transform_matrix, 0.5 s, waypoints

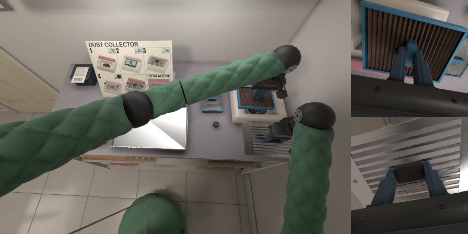R 717 -304 148, 0 0 -100, -42 91 0, 43. L 872 -178 167, 1 0 -100, -42 91 0, 13. Base. Camera 383 -77 775, 34 25 -91, 49 -87 -6
right matrix: -0.909 -0.417 0.001 0.717 -0.417 0.909 0.003 -0.304 -0.002 0.002 -1.000 0.148; gripper: 0.043
left matrix: -0.906 -0.424 0.008 0.872 -0.424 0.906 0.000 -0.178 -0.007 -0.004 -1.000 0.167; gripper: 0.013
base: 0.000 0.000 0.000

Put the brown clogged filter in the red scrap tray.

right matrix: -0.909 -0.417 0.002 0.716 -0.417 0.909 0.002 -0.303 -0.002 0.001 -1.000 0.149; gripper: 0.033
left matrix: -0.909 -0.416 -0.001 0.770 -0.416 0.909 0.002 -0.024 0.000 0.002 -1.000 0.152; gripper: 0.000
base: 0.000 0.000 -0.001
